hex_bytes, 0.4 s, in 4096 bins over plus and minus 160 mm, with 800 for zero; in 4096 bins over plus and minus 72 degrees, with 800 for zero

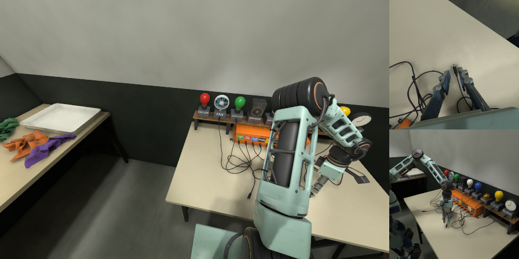R 588 627 265, 11 98 -14, -80 0 -60, 26. Base. Camera 1512, 0 68 73, 100 0 0

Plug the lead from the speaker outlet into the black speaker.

76782598B8067F4810D07800800800
